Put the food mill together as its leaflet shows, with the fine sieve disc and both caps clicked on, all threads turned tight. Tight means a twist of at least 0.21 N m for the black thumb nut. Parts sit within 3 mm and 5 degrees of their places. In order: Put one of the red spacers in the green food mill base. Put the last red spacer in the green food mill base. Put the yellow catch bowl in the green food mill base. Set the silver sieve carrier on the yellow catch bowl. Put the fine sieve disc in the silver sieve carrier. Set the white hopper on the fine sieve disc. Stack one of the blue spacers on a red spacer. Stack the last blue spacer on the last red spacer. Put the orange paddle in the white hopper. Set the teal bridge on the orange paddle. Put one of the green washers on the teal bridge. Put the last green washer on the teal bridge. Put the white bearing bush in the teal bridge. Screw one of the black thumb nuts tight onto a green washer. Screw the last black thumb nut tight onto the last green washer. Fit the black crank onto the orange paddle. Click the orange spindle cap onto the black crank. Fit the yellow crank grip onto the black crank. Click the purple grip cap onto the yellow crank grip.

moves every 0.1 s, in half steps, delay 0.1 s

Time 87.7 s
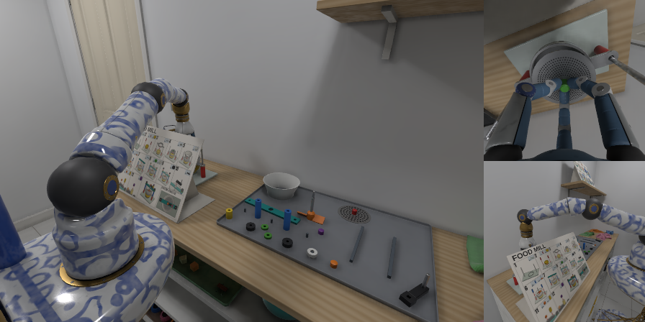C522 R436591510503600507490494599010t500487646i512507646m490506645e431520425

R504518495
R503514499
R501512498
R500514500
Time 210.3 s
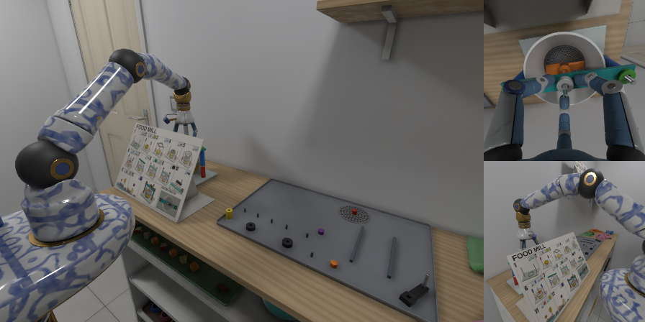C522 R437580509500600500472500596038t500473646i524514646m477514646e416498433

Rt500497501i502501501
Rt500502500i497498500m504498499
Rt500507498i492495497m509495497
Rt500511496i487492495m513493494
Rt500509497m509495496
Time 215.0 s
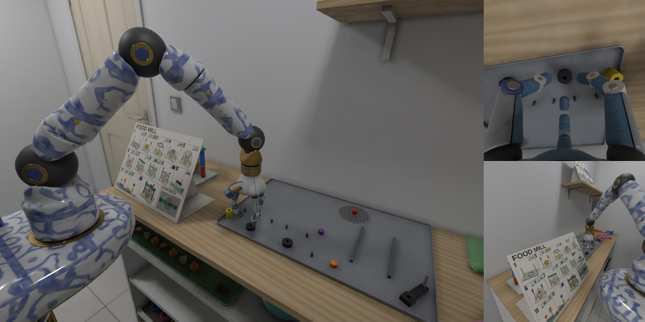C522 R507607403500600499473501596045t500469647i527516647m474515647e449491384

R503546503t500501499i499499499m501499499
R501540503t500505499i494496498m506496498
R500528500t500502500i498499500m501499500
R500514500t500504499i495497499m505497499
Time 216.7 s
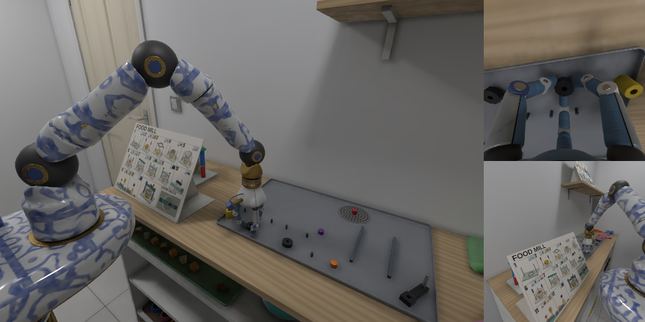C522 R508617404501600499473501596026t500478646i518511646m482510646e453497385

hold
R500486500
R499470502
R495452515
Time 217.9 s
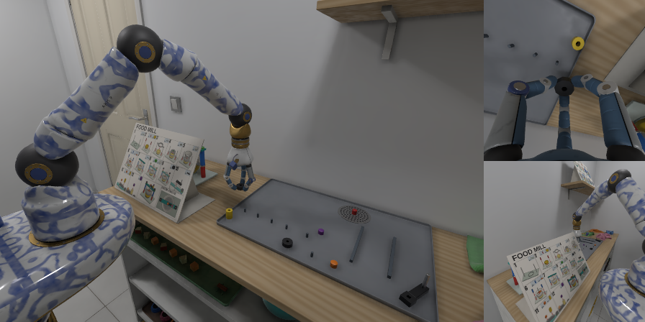C522 R500596432501600499428501570026t500479646i518511646m482510646e444489392

R452454602502440501500
R446452600502440501500
R440452598500440500500
R435454595500442500500
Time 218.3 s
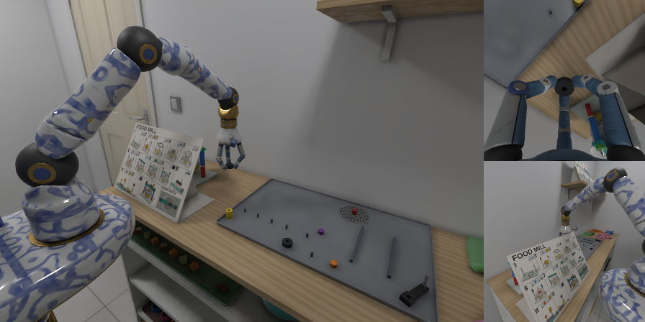C522 R488584457501600500403501525026t500479646i518511646m482510646e441489399

R432454591500442500500
R427452588500440500500i486491493
R422454584502442501500
R421456581502442501500
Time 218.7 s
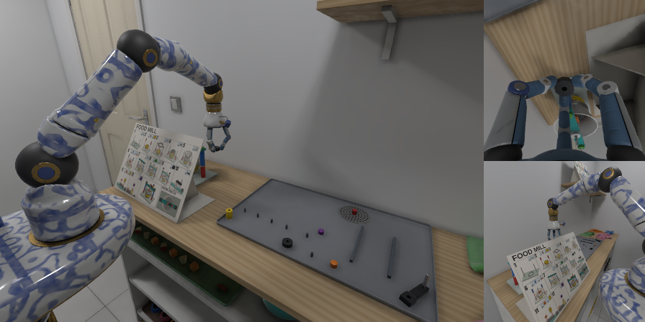C522 R472574477501600500402501480026t500478646i518510646m483510646e437490407

R424458578500444500500
R442476563500456500500
R459496543499468502500
R480512523500482500500m514491493
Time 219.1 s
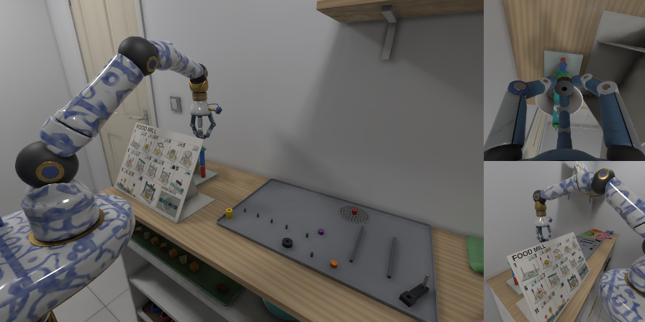C522 R458567493501600500416501446026t500478646i518510646m483510646e433492415

R493520508
R497516501502500501500
R500508500
hold
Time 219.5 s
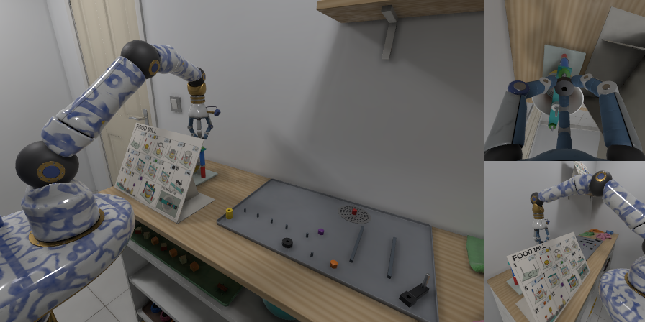C522 R456570495501600500419501441026t500478646i518510646m482510646e433494418

hold
hold
R502508501
R502516501
R503516499
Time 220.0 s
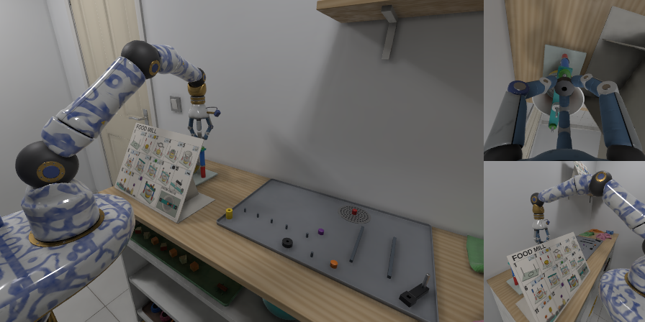C522 R456571495501600500419501441026t500478646i518510646m482510646e433495418

R501512498
R500510500
R500508500
R500506500
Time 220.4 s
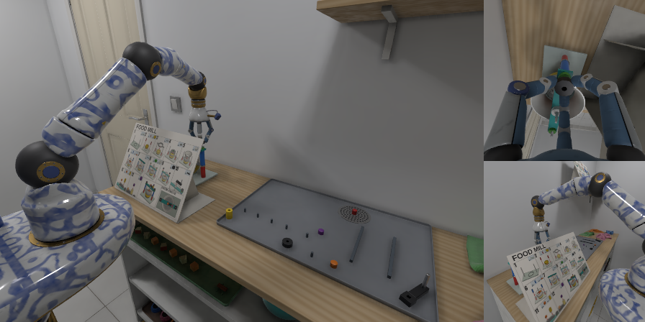C522 R456574495501600500419501441026t500478646i518510646m482510646e434495418

hold
R500502500
hold
hold
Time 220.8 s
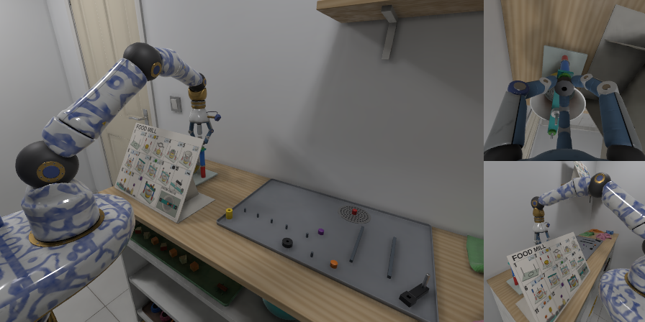C522 R456575495501600500419501441026t500478646i518510646m482510646e434496418

hold
R502504501i486492493m513491493
R503510499497506501500
R503508499497538501500i487492494m512491494
R502502501500574500500
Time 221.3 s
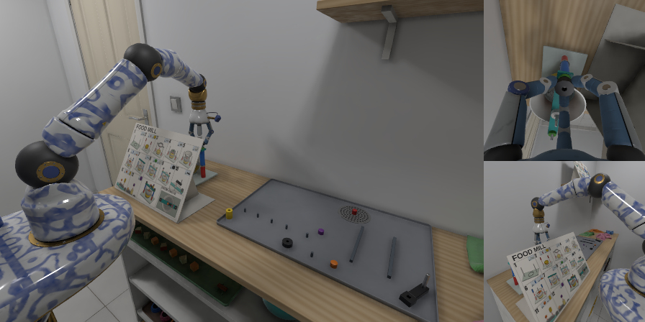C522 R456576495501600500418500443026t500479646i518511646m482510646e434496419

R500502500500598500500
R500502500500612500500
R502502501500618500500
R500502500500618500500
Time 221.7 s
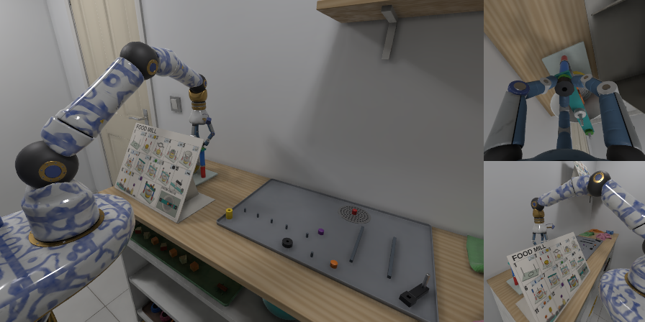C522 R456576495500600500400500496026t500479646i518511646m482510646e430495420

R500502500500618500500
R502502501500620500500t500510496i488492494
R502502501500618500500
R500502500500618500500i487493494
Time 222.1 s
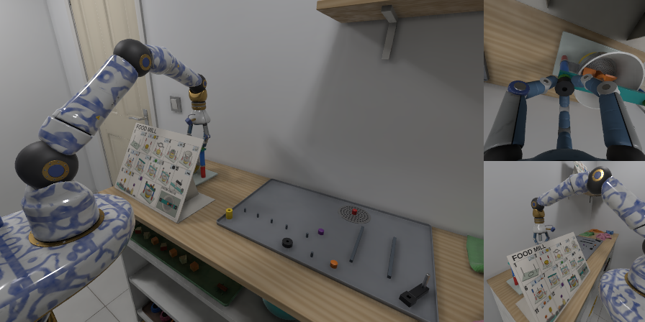C522 R456576495501600500443500582026t500479646i518510646m482510646e425493423

R500502500500620500500m511491494
R500502500500620500500
R500502500500618500500
R500502500500618500500
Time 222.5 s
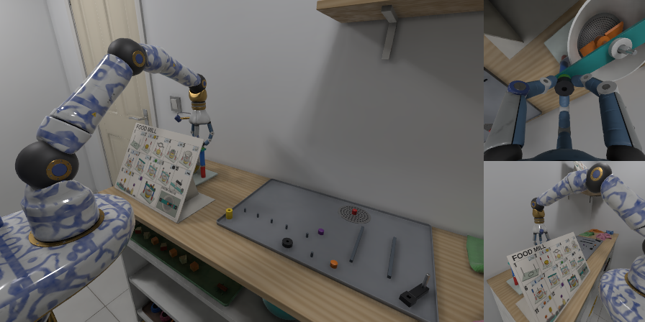C522 R456576495501600500529500596026t500479646i519510646m482510646e420492425

R500502500500618500500
R500502500500618500500
R502502501500620500500i488494494m511491494
R499502502502620501500
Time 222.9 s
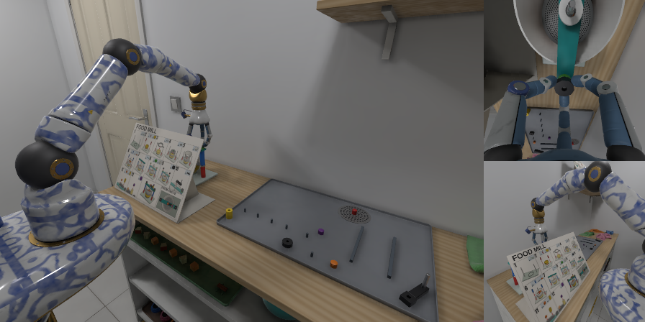C522 R456576495501600500592500538026t500478646i518510646m482510646e416493428

R500502500502618501500
R500502500500618500500
R499502502498618499500
R499500502500618500500t500511495m513491493
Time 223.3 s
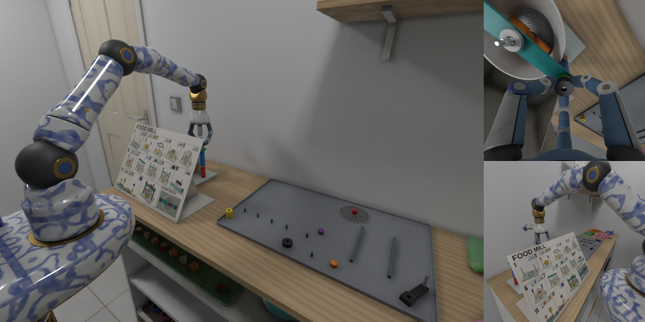C522 R456576495500600500587500451026t500478646i518510646m482510646e412493430

R502502501500618500500
R502502501500614500500t500508496i491495496m510493495
R502500501501590498500t500503499i497498499m503498499
R500500500500562500500t500499500i501500500m499500500
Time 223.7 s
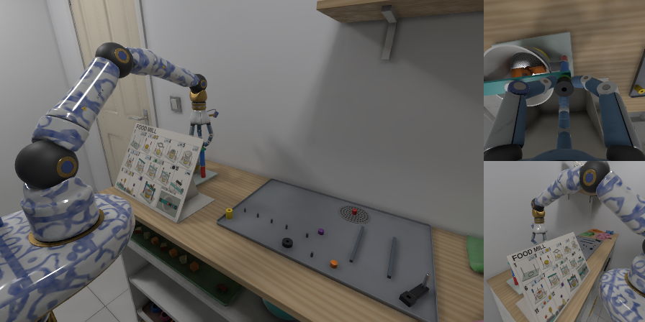C522 R456576495500600500518500402026t500479646i517511646m481510646e407495433

R500500500500534500500t500498500i501500500m499500500
Rt500498500i501501500m499500500
Rt500498500i502502500m498500500
Rt500495501i505503500m495502500
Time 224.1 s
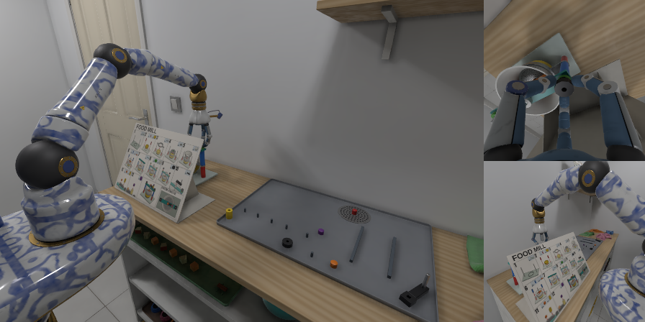C522 R456576495500600501488501401030t500477646i519511646m480512647e406495434

Ri505503500m494503499
R500500500m496503500
R500500500500494500500t500498500i503501500
R500500500500462500500
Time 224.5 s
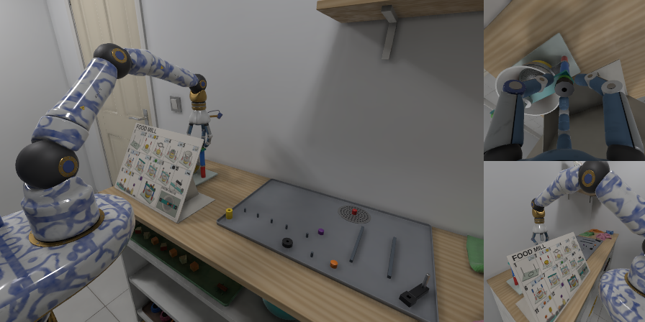C522 R456576495500600500488500401040t500472647i524514646m475514646e406495434

R500498500500428500500
R500498500500404500500
R500498500500390500500
R500498500500384500500
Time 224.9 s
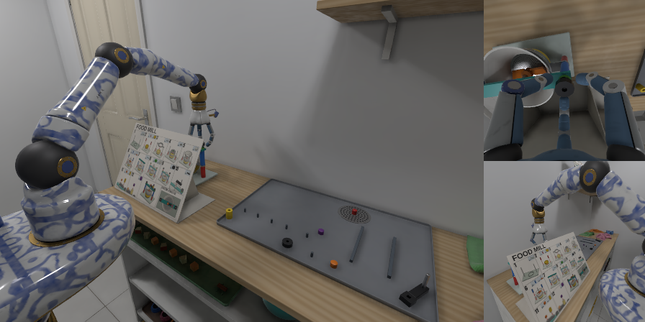C522 R456576495500600500536500407043t500471647i526514646m474515647e408494432

R500500500500382500500i500500501
R500500500500384500500
R500500500500384500500
R503498499500384500500
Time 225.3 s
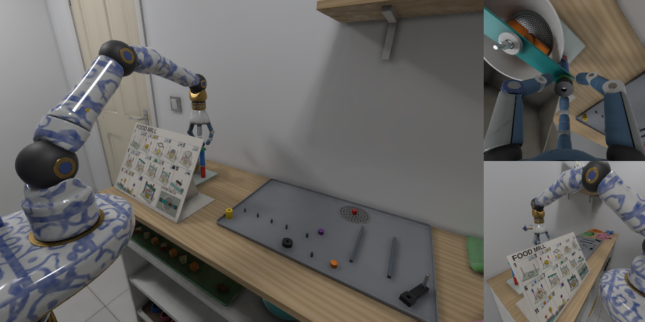C522 R456576495500600500595500468043t500471647i526515647m474515647e412493430

R501498498500382500500
R500500500500382500500
R500500500500382500500
R500500500500386500500
